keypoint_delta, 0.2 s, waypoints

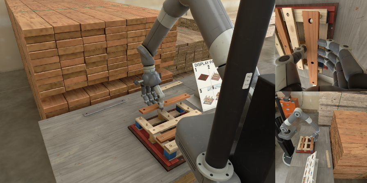R 88 573 915, 15 97 -21, -50 26 82, 34, tips 0 -59 177, 30 -2 168, 0 -2 168, -30 -2 169. Base. Camera 701, 0 48 88, 100 0 0

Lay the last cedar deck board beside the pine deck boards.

R505511464497501509512495485t500519499i500493496m500494496r500493497 B500500500
